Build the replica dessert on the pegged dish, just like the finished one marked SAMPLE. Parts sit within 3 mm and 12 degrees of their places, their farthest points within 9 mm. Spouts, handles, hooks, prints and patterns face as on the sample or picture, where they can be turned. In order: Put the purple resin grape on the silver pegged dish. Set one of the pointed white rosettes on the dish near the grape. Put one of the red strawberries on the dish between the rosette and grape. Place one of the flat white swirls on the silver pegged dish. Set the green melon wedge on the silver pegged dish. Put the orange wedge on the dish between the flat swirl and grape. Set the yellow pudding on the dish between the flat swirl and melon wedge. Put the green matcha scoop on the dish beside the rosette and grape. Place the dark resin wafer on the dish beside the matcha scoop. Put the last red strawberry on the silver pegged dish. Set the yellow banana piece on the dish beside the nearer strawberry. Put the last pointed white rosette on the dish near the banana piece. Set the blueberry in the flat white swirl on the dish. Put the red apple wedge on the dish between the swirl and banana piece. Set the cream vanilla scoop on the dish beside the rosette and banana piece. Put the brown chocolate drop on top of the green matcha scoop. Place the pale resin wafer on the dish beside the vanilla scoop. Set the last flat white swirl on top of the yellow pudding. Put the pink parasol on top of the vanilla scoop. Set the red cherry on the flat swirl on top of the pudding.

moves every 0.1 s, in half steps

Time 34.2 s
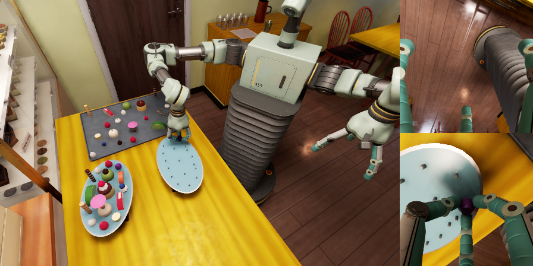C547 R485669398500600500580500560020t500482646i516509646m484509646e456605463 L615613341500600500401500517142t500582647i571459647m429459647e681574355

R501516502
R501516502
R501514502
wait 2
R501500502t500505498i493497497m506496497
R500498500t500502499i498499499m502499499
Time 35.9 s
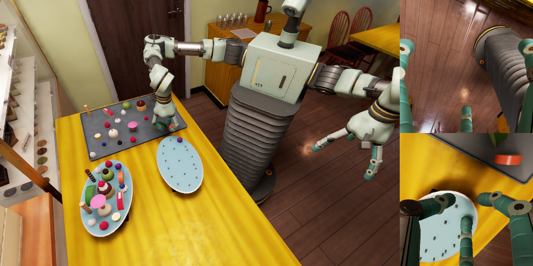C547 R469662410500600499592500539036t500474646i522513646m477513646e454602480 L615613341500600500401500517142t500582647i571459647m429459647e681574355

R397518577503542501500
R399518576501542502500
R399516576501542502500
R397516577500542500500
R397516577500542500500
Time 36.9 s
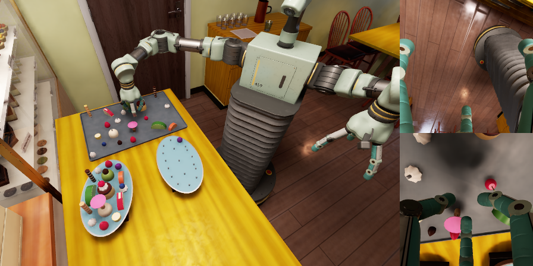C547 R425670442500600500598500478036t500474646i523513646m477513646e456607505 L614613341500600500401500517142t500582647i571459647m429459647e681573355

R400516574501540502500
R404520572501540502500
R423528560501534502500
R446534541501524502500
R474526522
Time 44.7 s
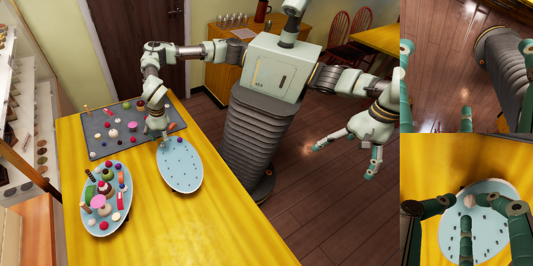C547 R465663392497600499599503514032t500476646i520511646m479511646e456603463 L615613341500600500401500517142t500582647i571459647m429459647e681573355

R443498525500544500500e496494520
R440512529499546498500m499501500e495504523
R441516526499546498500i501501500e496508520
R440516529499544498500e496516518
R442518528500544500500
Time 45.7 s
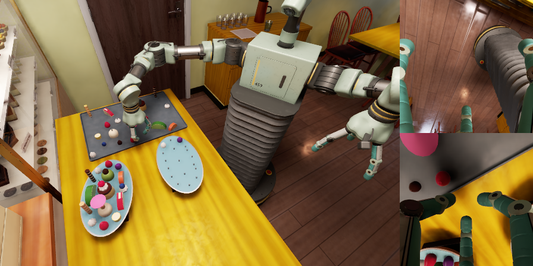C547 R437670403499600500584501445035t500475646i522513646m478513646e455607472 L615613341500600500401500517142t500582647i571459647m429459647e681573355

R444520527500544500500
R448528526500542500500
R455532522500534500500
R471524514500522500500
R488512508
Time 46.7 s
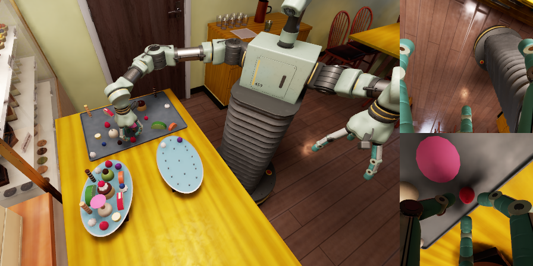C547 R427678408500600500566500425036t500474646i523513646m477513646e455611473 L615613341500600500401500517142t500582647i571459647m429459647e681573355

R505540503
R503534501
R503526503
R503516501
hold
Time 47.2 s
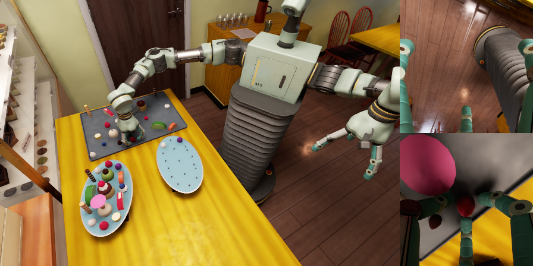C547 R427685408500600500566500425038t500473646i523514646m477513646e455615473 L614613341500600500401500517142t500582647i571459647m429459647e681573355

hold
hold
Rt500504500i497498500m503498500
Rt500505500m504498500
Ri496498500m504498500
Rt500505500i496498500m504498500
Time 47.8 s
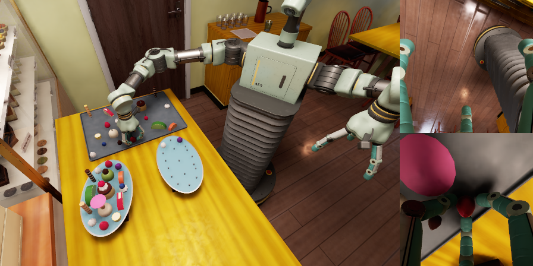C547 R427685408500600500566500425030t500477646i520512646m480512646e455615473 L614613341500600500401500517142t500582647i571459647m429459647e681573355

Rt500505500i496498500m504498500
Rt500505500i496498500m504497500
Rt500505500i496498500m504497500
Rt500502499i498499499m502498499
Rt500505497i494496496m507496496
Rt500507496i491494495m509494494
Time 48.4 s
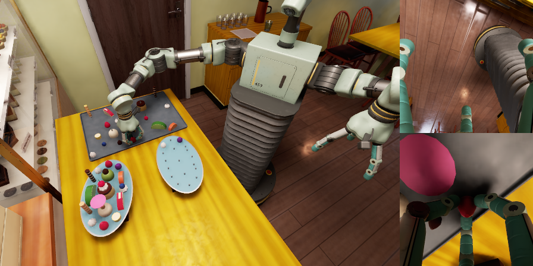C547 R427685408500600500566500425023t500481647i517510646m483510647e455615473 L615613341500600500401500517142t500582647i571459647m429459647e681573355

R503494501i492495496m509495495
R506476500500498500500
R516456499500492500500
R539446495500480500500
R560446490500470500500
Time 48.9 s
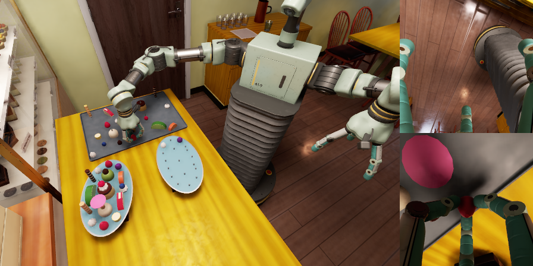C547 R429679408500600500570500428022t500482646i517510646m484510646e455613474 L614613341500600500401500517142t500582647i571459647m429459647e681573355

R576454487500462500500
R582458485500460500500
R582464487500458500500
R582464485500458500500
R580466488499458498500
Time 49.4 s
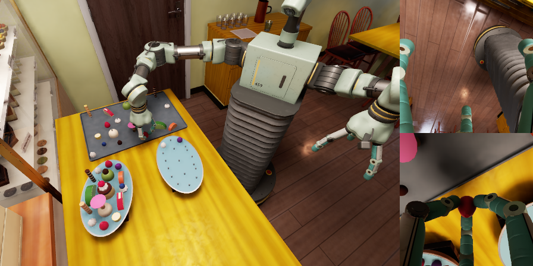C547 R446671404499600499588500452022t500482646i517510646m484510646e454608475 L615613341500600500401500517142t500582647i571459647m429459647e681573355

R582466485501458497500
R582466487501458497500
R582466485500458500500
R582468487500458500500
R578472486500460500500
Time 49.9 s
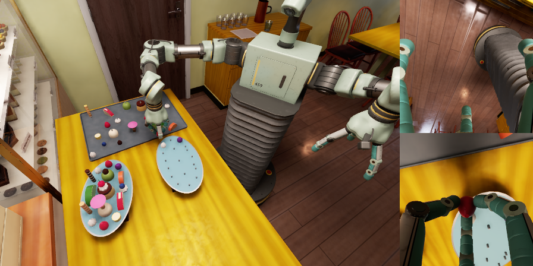C547 R464664401500600499599500483022t500482646i517510646m484510646e455605471 L615613341500600500401500517142t500582647i571459647m429459647e681573355

R568488490500464500500
R556506492499472498500
R535512497499482498500m507495497
hold
hold
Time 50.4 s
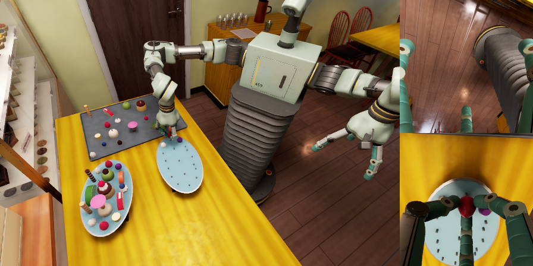C547 R475664399500600500600500502022t500482646i517510646m484510646e455605467 L615613341500600500401500517142t500582647i571459647m429459647e681573355

R501498502
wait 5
R499498503
hold
R501498502
hold
hold
R501508502
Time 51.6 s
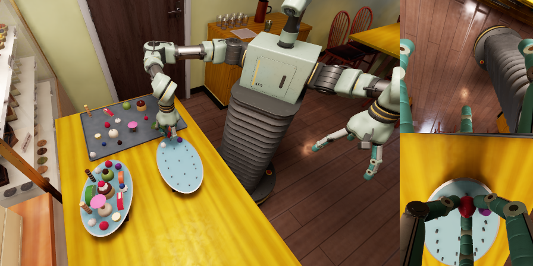C547 R475664399500600499600500503022t500482646i517510646m484510646e455605467 L615613341500600500401500517142t500582647i571459647m429459647e681573355

R499516503
R499522503
R499520503
R501520502
R501518502
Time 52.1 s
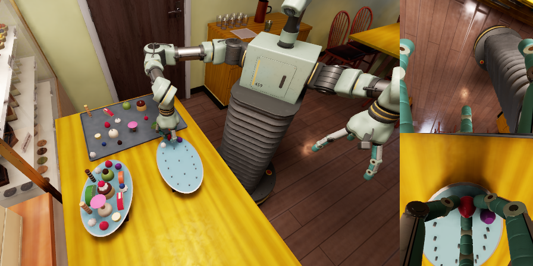C547 R474669399501600500600499503022t500482646i517510646m484510646e455607468 L615613341500600500401500517142t500582647i571459647m429459647e681573355

R501518502
R501518502
hold
R501508502
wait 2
R501502502t500503499i496498499m504498499
R501496502t500499500i499500500m501500500
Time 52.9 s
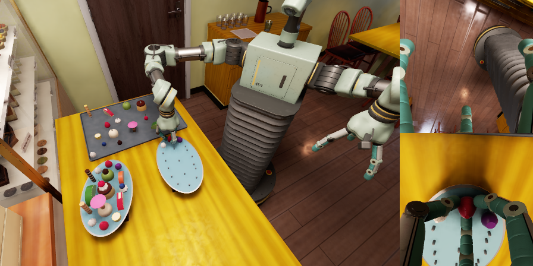C547 R474671399500600499600500502022t500482646i517510646m484510646e455609467 L615613341500600500401500517142t500582647i571459647m429459647e681573355

Rt500498500i501501500m499501500
R501492502t500497500i502501500m497501500
R503472501t500496500i503502500m496502500
R502448506t500492500i507504500m493504500
R498428526498496501500t500493500i506503500
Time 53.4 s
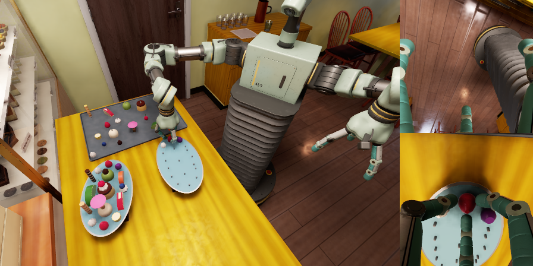C547 R474667399501600499600500503032t500476646i521512646m479512646e455606467 L614613341500600500401500517142t500582647i571459647m429459647e681573355

R492428551500490500500t500495500
R486454583500482500500t500497500m498501500
R481488606500478500500
R478514622500476500500m499500500
R477522626500474500500
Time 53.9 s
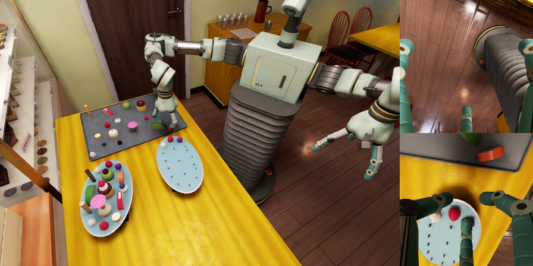C547 R471660416500600499599500515042t500471646i525515646m475515646e454603486 L615613341500600500401500517142t500582647i571459647m429459647e681573355

R477524626503474501500
R479524625503474501500
R479524625503474501500
R481522625502474499500
R478522623500474500500
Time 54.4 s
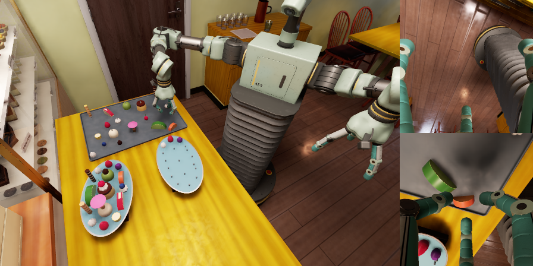C547 R466665444500600500594500535043t500470646i525515646m475515646e459605514 L615613341500600500401500517142t500582647i571459647m429459647e681573355

R478522623500474500500
R478524623500474500500e564514614
R481524618503474501500e566514602
R485530598503478501500e557514580
R489530573501484502500
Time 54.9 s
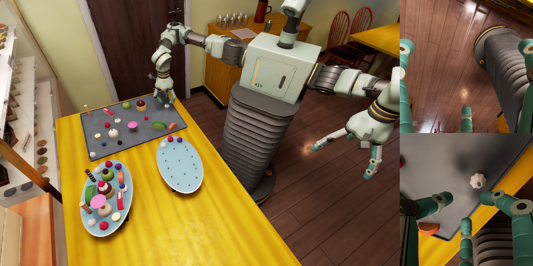C547 R461671470500600500585500552043t500470646i525515646m475515646e473608540 L615613341500600500401500517142t500582647i571459647m429459647e681573355

R494524540500492500500
R498512518
hold
hold
R503496501
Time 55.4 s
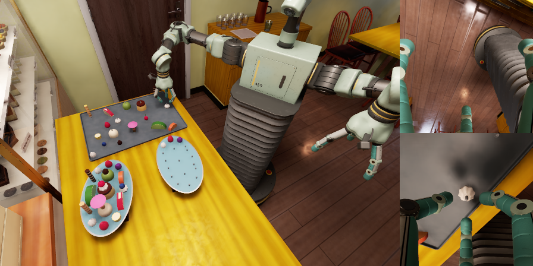C547 R460675475500600500583500555043t500470646i525515646m475515646e476609543 L614613341500600500401500517142t500582647i571459647m429459647e681573355

hold
hold
hold
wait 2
R504518499500498500500
R506540498500496500500
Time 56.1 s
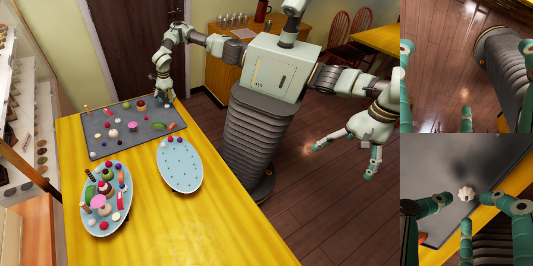C547 R460676475500600500583500555043t500470646i525515646m475515646e476609543 L614613341500600500401500517142t500582647i571459647m429459647e681573355

R506554500
R504550501
R503536501
R503522501
hold
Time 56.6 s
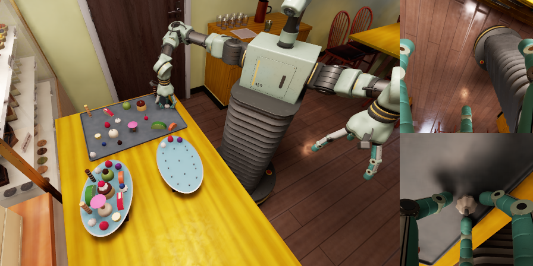C547 R461686475500600500582500557043t500470646i525515646m475515646e474609542 L614613341500600500401500517142t500582647i571459647m429459647e681573355

R501502502
hold
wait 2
Rt500503500i497498500m503498500
Rt500504500m504498500
Ri497498500m504498500
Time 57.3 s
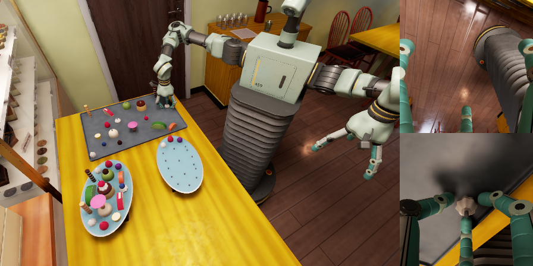C547 R460686475500600500583500556037t500473646i523513646m477513647e474609542 L614613341500600500401500517142t500582647i571459647m429459647e681573355

Rt500504500i497498500m504498500
Rt500504500i497498500m504498500
Ri497498500m504498500
Rt500504500i496498500m504497500
Rt500499500i499500500m501499500
Rt500503499i496498498m505497498
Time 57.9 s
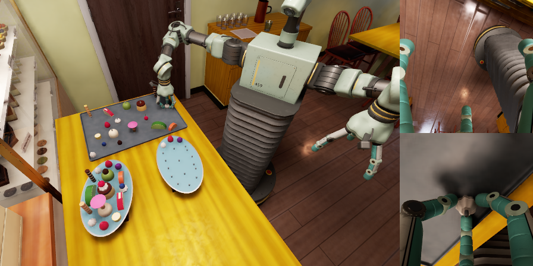C547 R460686475500600500583500556029t500477647i520511647m481511647e474609542 L614613341500600500401500517142t500582647i571459647m429459647e681573355

Rt500506497i492495496m509495495
R502494499
R503474495t500507498i492496497m509495496
R505450484i491496497m508495497
R511436452
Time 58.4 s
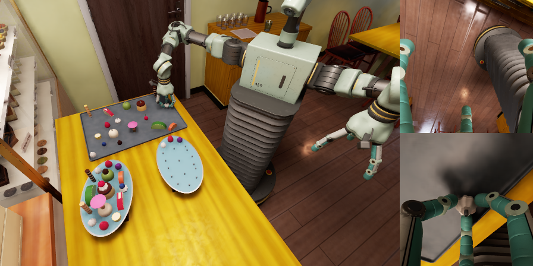C547 R460683474500600500583500556027t500478646i519510646m482511646e474609542 L614613341500600500401500517142t500582647i571459647m429459647e681573355

R519436418
R524444391
R527452379500502500500
R532458377
R537460378e445480369 Le497498499
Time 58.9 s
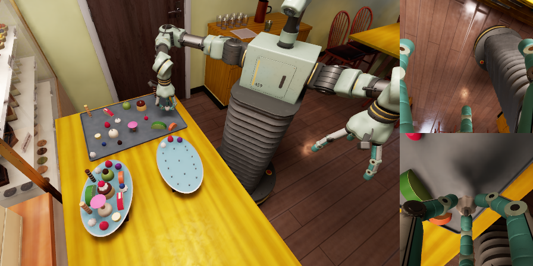C547 R465671452500600500583500556027t500478646i519511646m482511646e462607522 L614613341500600500401500517142t500582647i571459647m429459647e681573355

R541464378500502500500
R541468378
R546472379500502500500
R548474380500502500500
R553472381
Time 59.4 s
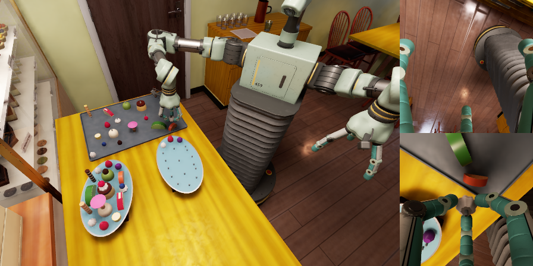C547 R474664425500600501584500555027t500478646i519511646m482511646e454602491 L614613341500600500401500517142t500582647i571459647m429459647e681573355

R555474382498502501500
R558476385
R561480387498504501500
R563484386e529488366
R567488387e536490370
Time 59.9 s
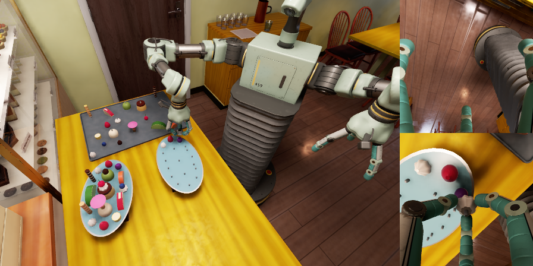C547 R487660398499600500585500553027t500478646i519511646m482511646e457600461 L615613341500600500401500517142t500582647i571459647m429459647e681573355

R570494390e546492373
R569502397499502498500
R554522423
R535534452
R515534482
